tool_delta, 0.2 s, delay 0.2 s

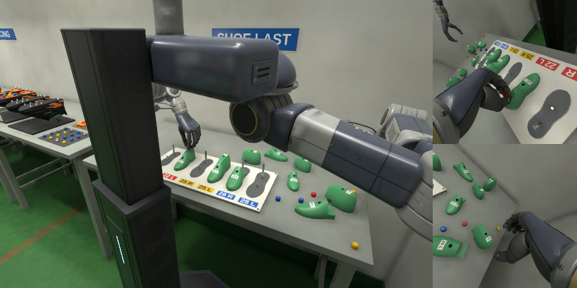R 442 389 591, 0 100 0, 36 0 93, 61, tips 15 9 124, 21 85 125, 4 84 125, -13 85 122, -28 87 109. L -125 457 901, 0 100 0, -68 0 74, 8, tips 15 -36 124, 21 -57 125, 4 -61 125, -13 -54 121, -27 -56 110. Base. Camera 545, 0 45 89, 100 0 0

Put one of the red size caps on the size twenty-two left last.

R500500500500500500499t500500500i500500500m500500500r500500500l500500500 L501500507500500500492t501489496i499506498m500507497r500499500l500500500 B500500500
